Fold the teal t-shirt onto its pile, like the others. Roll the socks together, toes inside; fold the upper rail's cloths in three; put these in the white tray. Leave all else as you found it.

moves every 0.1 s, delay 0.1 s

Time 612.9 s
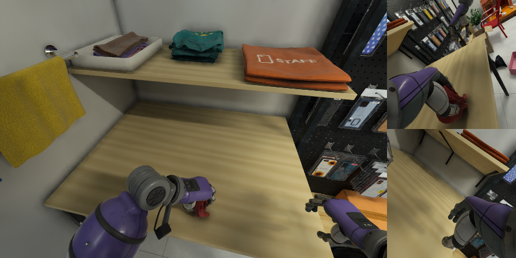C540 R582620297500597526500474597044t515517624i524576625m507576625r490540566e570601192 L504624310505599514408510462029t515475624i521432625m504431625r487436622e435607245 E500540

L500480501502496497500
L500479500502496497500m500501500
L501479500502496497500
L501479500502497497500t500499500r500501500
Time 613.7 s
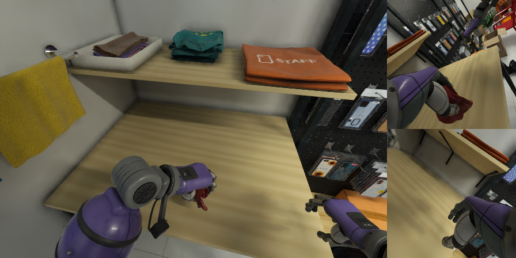C540 R582620297500597526500474597044t515517624i524576625m507576625r490540566e570601192 L505608310512597520413520454028t515475625i521432626m504432625r487437622e436607247 E500540

Lt500499500
L500500500
Lr500501499
hold
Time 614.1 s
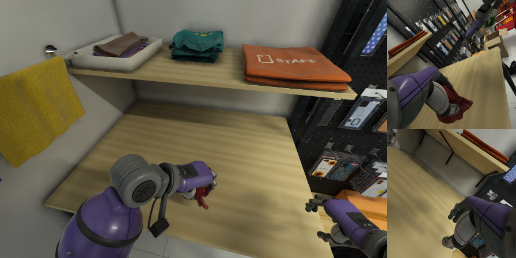C540 R582619297500597526500474597044t515517624i524576625m507576625r490540566e570601192 L505607310512597520414520454027t515475625i521433626m504432625r487437622e437607247 E500540

L500500500t500499500
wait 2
Lm500501501
L500499500r500501500
L499494502501499499500t500498500i500501500m500501500
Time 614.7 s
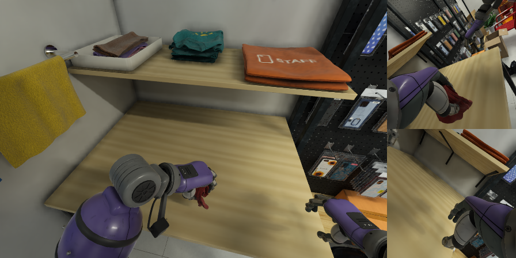C540 R582619297500597526500474597044t515517624i524576625m507576625r490540566e570601192 L505607310512597520414520454027t515475625i521433626m504432626r487438621e437607247 E500540

L497488506502497498500
L495479510503495497500m500501500r500501500
L493472513504494496500i500501500m500501500
L492468514504494495500m500502500r500502500
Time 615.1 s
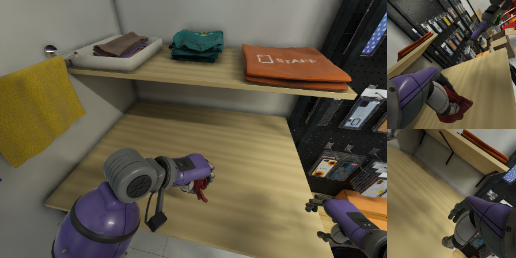C540 R582619297500597526500474597044t515517624i524576625m507576625r490540566e570601192 L503600314514596524417525450025t515473625i521434626m504433626r487438621e438606249 E500540

L492467514504494494500t500498500i500502500e498493517
L493467514504494495500e491490520
L492467515505493495500e492489520
L492467515505494495500t500498500i500501500m500501500r500501500e499491518
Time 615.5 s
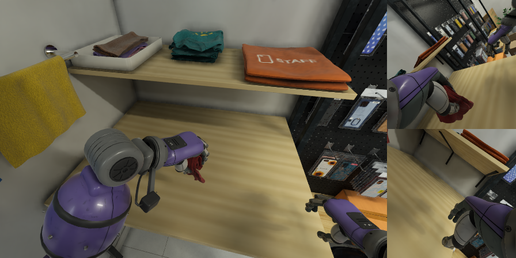C540 R582619297500597526500474597044t515517624i524576625m507576625r490540566e570601192 L500585321520593532425535444023t516473625i521435626m504434626r487440622e436602258 E500540

L492467515504494495500r500502500
R500500500 L493468515504494495500t499497499i500502499m500502499
L493469515504493494500
L492467516505493495500m500502500e496486519
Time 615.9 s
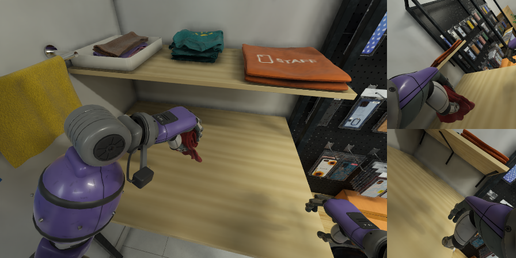C540 R582620297500597526500474597044t515517624i524576625m507576625r490540566e570601192 L497573326523589538432543441021t515472625i521437625m504435625r487441622e437599264 E500540

L491465518505493496500i500501500e490482523
L490465520506494496500e493481523
L490465521506494496500e500484521
L490463521506493496500
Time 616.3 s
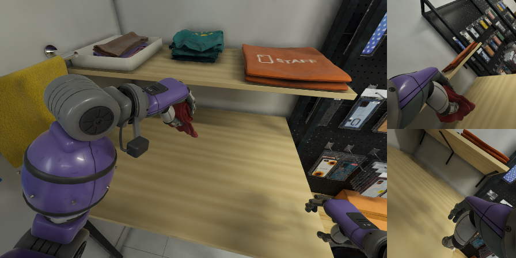C540 R582620297500597526500474597044t515517624i524576625m507576625r490540566e570601192 L494558334525585547440552438020t515471624i521437625m504436626r487441622e435593273 E500540

L491463521506493496500
L491464522506494496500
L491464522506494496500
L491464521506493496500e496477518
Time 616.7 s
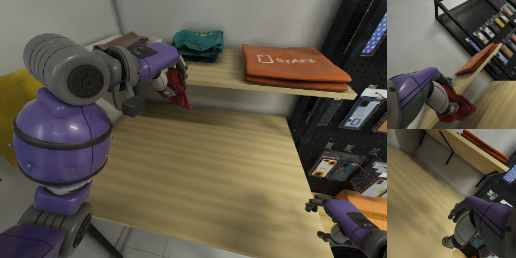C540 R582619297500597526500474597044t515517624i524576625m507576625r490540566e570601192 L489540345524578557451561438019t515471624i521437625m504436626r487441622e437583283 E500540

L491464521506493496500e491475516
L490465523507493496500
L490468525506494496500
L491474529505494497500
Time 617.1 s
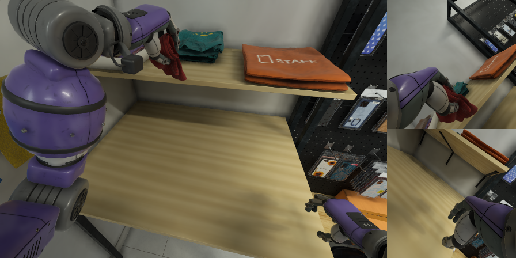C540 R582620297500597526500474597044t515517624i524576625m507576625r490540566e570601192 L486528354523573565459568439019t515471624i521437625m504436626r487441622e435575288 E500540

L492479532504495499500
L493486535503495499500
L493490537503496499500
L493493538502496500500e497484507
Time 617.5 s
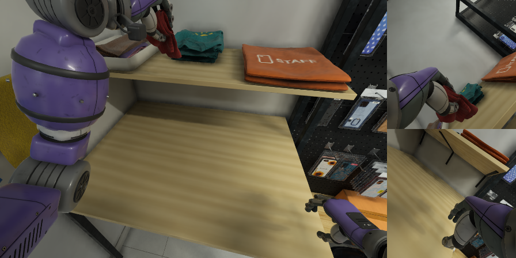C540 R582620297500597526500474597044t515517624i524576625m507576625r490540566e570601192 L482519368520569570465571439019t515471624i521437625m504436626r487441622e437568293 E500540

L493494537502496500500e492481507
L492494537502496500500
L493494538502496499500
L494494538503497499500
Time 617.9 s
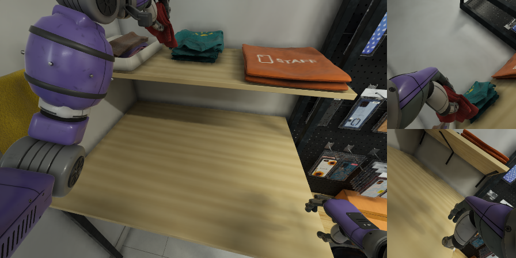C540 R582620297500597526500474597044t515517624i524576625m507576625r490540566e570601192 L479517383516568572468573439019t515471624i521437625m504436626r487441622e436561296 E500540

L494494538503497500500e501477508
L493494538502496500500e500474507
L492493538502496499500e503472507
L494494537502496499500e506470507
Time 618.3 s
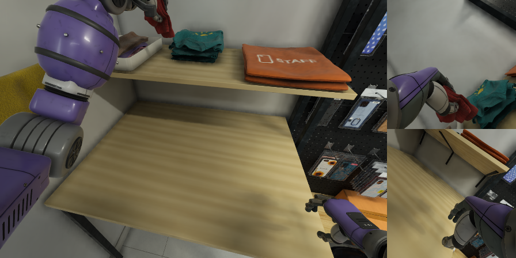C540 R582619297500597526500474597044t515517624i524576625m507576625r490540566e570601192 L476514400513565575472574439019t515471624i521437625m504436626r487441622e437551299 E500540

L494494537502496500500e510468506
L494495532502497500500
L496496524502498500500
L498498513
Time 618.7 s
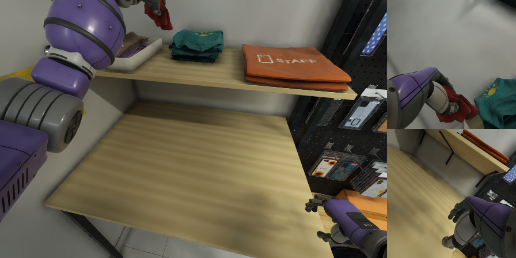C540 R582620297500597526500474597044t515517624i524576625m507576625r490540566e570601192 L473512414509564576475576440019t515471624i521437625m504436626r487441622e442538302 E500540

hold
hold
hold
hold
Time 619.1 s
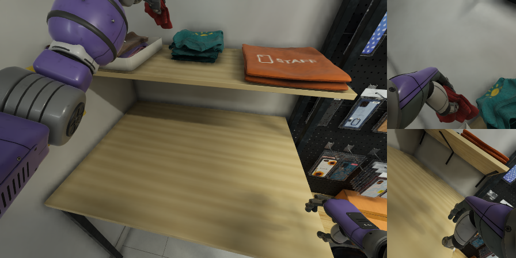C540 R582620297500597526500474597044t515517624i524576625m507576625r490540566e570601192 L473511416509563577475576440019t515471624i521437625m504436626r487441622e444535302 E500540

hold
hold
hold
hold
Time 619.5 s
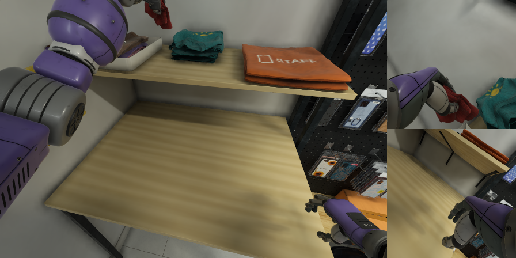C540 R582620297500597526500474597044t515517624i524576625m507576625r490540566e570601192 L473511416509563577475576440019t515471624i521437625m504436626r487441622e444535302 E500540

hold
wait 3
B506500504
B518501512
B533503522
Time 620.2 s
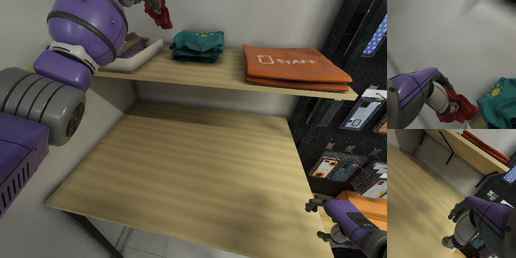C540 R582619297500597526500474597044t515517624i524576625m507576625r490540566e570601192 L473510416509563577475577441019t515471624i521437625m504436626r487441622e444535303 E500540

B547504530
B556505536
B560505538
B560505539
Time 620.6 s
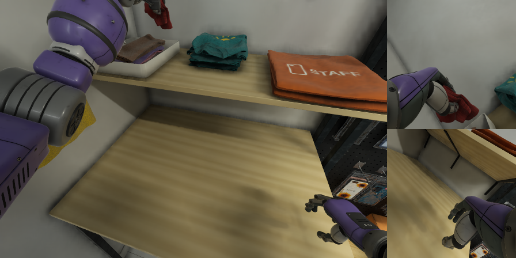C540 R582620297500597526500474597044t515517624i524576625m507576625r490540566e569601187 L473511416509563577475576440019t515471624i521437625m504436626r487441622e445535300 E500540

B555505536
B546504531
B535503523
B521502514
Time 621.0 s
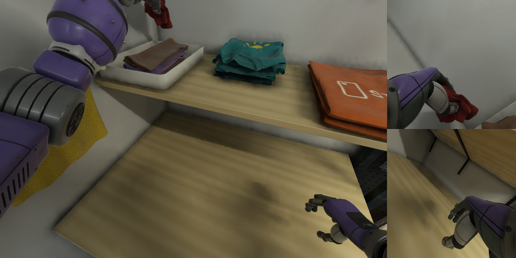C540 R582620296500597525500475597044t515517624i524576625m507576625r490540566e570601188 L473511416509563577475576440019t515471624i521437625m504436626r487441622e445535300 E500540

L501498497500499500500
hold
hold
hold
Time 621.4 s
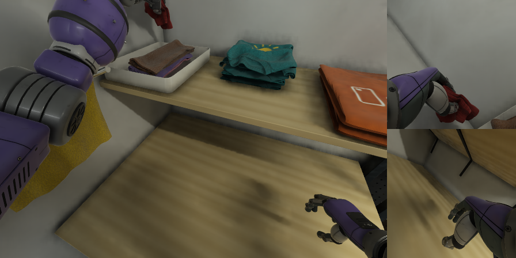C540 R582620297500597526500474597044t515517624i524576625m507576625r490540566e570601192 L473511416508563577476576440019t515471624i521437625m504436626r487441622e444535303 E500540

hold
hold
hold
hold
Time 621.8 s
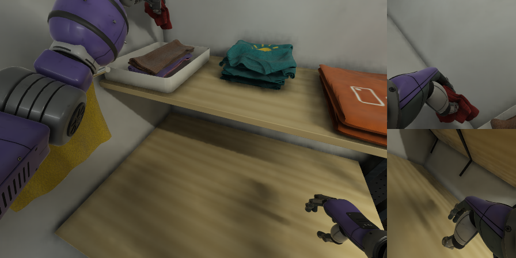C540 R582620297500597526500474597044t515517624i524576625m507576625r490540566e570601192 L473511416508563577476576440019t515471624i521437625m504436626r487441622e444535302 E500540

hold
hold
hold
hold
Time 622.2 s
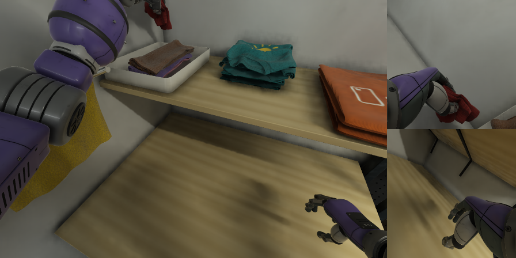C540 R582620297500597526500474597044t515517624i524576625m507576625r490540566e570601192 L473511416508563577476576440019t515471624i521437625m504436626r487441622e444535302 E500540

E503493
E512471
E524440
E533416
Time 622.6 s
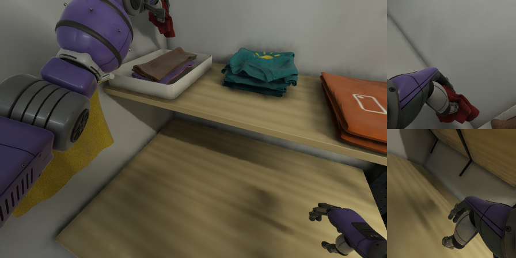C535 R584622293501597526504474597044t515517624i524576625m507576625r490540566e568603188 L480513416511563577473576441019t515471624i521437625m504436626r487441622e447537304 E502535

E535410
E528429
hold
hold
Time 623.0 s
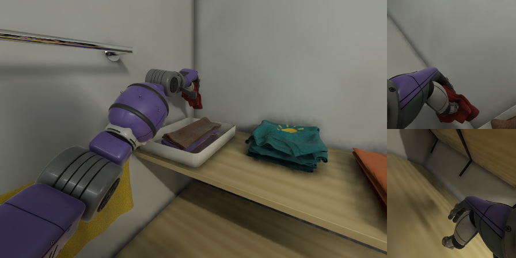C517 R592628281504597525515474595044t515517624i524576625m507576625r490540566e563610180 L502520416520563575467576445019t515471624i521437625m504436626r487441622e456544308 E509517

hold
hold
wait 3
L498503501498500501500
L495507502497500502500
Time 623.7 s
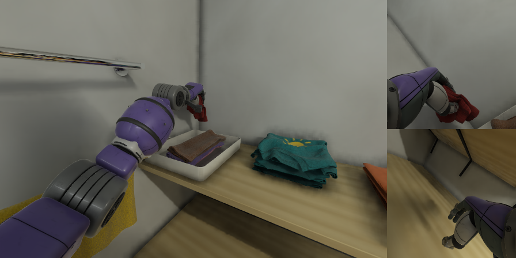C515 R592629280504597525517474595044t515517624i524576625m507576625r490540566e562611179 L505521416521563574466576445019t515471624i521437625m504436626r487441622e457544309 E510515

L491511503495500503500
L489513503493500504500
L489515503492500505500
L490516502493500505500
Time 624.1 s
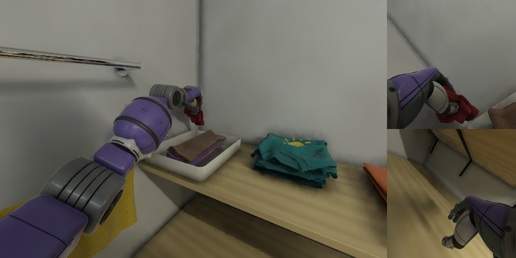C515 R592629280504597525517474595044t515517624i524576625m507576625r490540566e562611179 L502525417519569570463571440019t515471624i521437625m504436626r487441622e457543309 E510515

L492518500492500505500
L493518499491500505500
L495518498490500506500
L496518497491500506500
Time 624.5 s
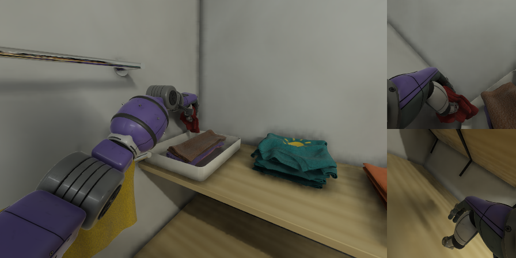C515 R592629280504597525517474595044t515517624i524576625m507576625r490540566e562611179 L498533417513578561458560432019t515471624i521437625m504436626r487441622e456541309 E510515

L496517496491500505500
L495517495491500505500
L496515495492500504500
L496514495494500503500
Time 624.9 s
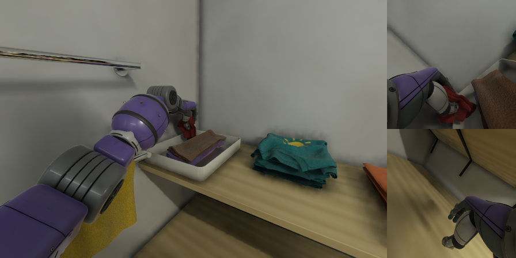C515 R592629280504597525517474595044t515517624i524576625m507576625r490540566e562611179 L496541415506587549453546424019t515471624i521437625m504436626r487441622e458538309 E510515

L496512494494500503500
L495511494494500503500
L494510493494501503500
L494510492494501503500
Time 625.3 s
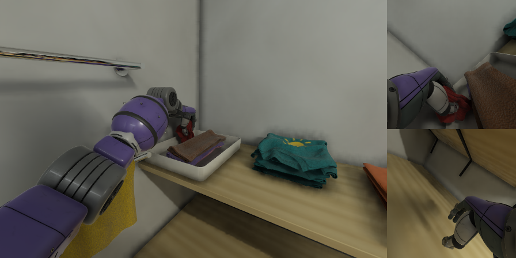C515 R592629280504597525517474595044t515517624i524576625m507576625r490540566e562611179 L494546412503591542452538421019t515471624i521437625m504436626r487441622e457539309 E510515

L495508492493500503500
L496507492493500503500
L496506492494500503500
L494507492494500503500
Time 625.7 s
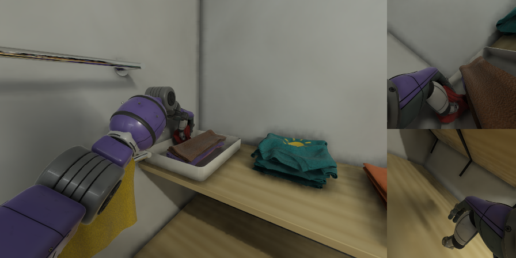C515 R592629280504597525517474595044t515517624i524576625m507576625r490540566e562611179 L492550409499594534450529418019t515471624i521437625m504436626r487441622e457538309 E510515

L494506492494500503500
L494506491494500504500
L495505491494500504500
L495505492494500503500
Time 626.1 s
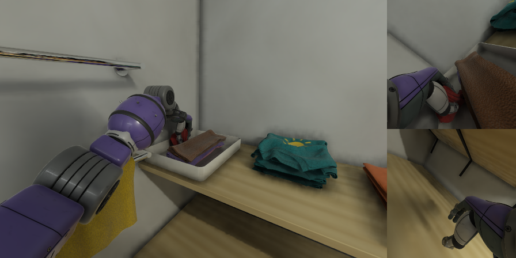C515 R592629280504597525517474595044t515517624i524576625m507576625r490540566e562611179 L489553405495597526448519416019t515471624i521437625m504436626r487441622e456538309 E510515

L495505493495500502500
L495505493495500503500
L495505493495500503500
L496503493495500503500
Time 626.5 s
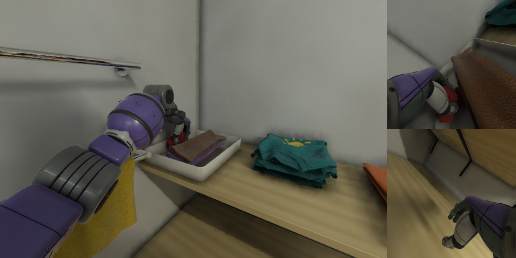C515 R592629280504597525517474595044t515517624i524576625m507576625r490540566e562611179 L487555402491598518448511415019t515471624i521437625m504436626r487441622e455538309 E510515

L495504493495500503500
L495504493496500503500
L496504494496500502500
L497503496497500502500
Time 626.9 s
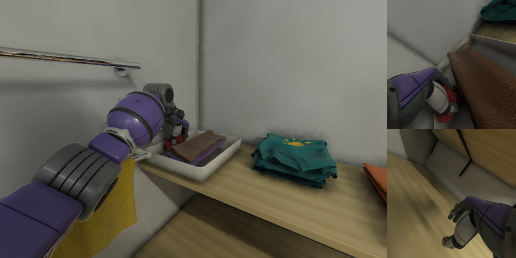C515 R592629280504597525517474595044t515517624i524576625m507576625r490540566e562611179 L485557398486598511448502415019t515471624i521437625m504436626r487441622e455538309 E510515

L499501498
hold
hold
hold
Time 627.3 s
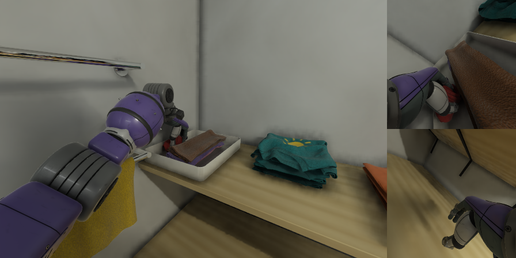C515 R592629280504597525517474595044t515517624i524576625m507576625r490540566e562611179 L484557397485598509448500415019t515471624i521437625m504436626r487441622e455537309 E510515

hold
Lt500502501i500497501m500497500r500497501
Lt500515502i500484502m499484501r500487502
L501500501501500499500t500528501i500470501m500474501r500472502
Lt500529499i500470499m500471499r501469500
L501500502501500499500
